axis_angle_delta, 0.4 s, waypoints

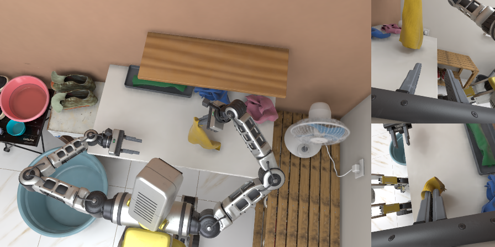R 442 -134 1040, 0 57 -82, 100 0 0, 3. L 331 134 892, 0 -98 -18, -100 0 0, 45. Base. Camera -19 -168 2320, 32 7 -94, 16 -99 -2

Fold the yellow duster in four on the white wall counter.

right position: 0.0 0.0 4.7; gripper: 0.4
left position: 0.0 0.0 4.7
base: 0.0 0.0 0.0
